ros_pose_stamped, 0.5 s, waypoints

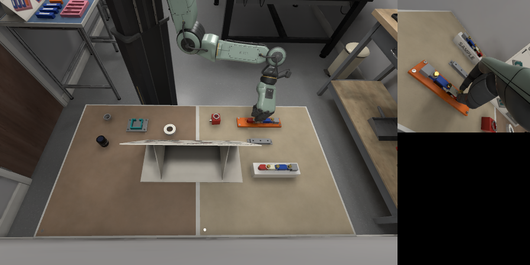R 519 75 58, -15 -13 -98, 66 -75 0, 1, tips 19 40 149, 22 67 150, 8 54 76, -14 51 68. Base. Camera 610 -483 741, -31 40 -86, 77 64 2
pose: {position: {x: 0.5191, y: 0.0746, z: 0.0581}, orientation: {x: 0.932, y: 0.349, z: -0.095, w: 0.033}}
gripper: {position: 0.0014}
thumb: {thumb_x: 0.0192, thumb_y: 0.0402, thumb_z: 0.1486}
index: {index_x: 0.0218, index_y: 0.0673, index_z: 0.1503}
middle: {middle_x: 0.0079, middle_y: 0.0540, middle_z: 0.0762}
ring: {ring_x: -0.0136, ring_y: 0.0509, ring_z: 0.0677}
base: {forward: 0.0000, left: 0.0000, turn_left: 0.000}

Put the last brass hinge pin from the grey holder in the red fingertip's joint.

pose: {position: {x: 0.5190, y: 0.0745, z: 0.0586}, orientation: {x: 0.931, y: 0.349, z: -0.100, w: 0.035}}
gripper: {position: 0.0039}
thumb: {thumb_x: 0.0197, thumb_y: 0.0383, thumb_z: 0.1487}
index: {index_x: 0.0218, index_y: 0.0695, index_z: 0.1507}
middle: {middle_x: 0.0079, middle_y: 0.0540, middle_z: 0.0760}
ring: {ring_x: -0.0136, ring_y: 0.0504, ring_z: 0.0685}
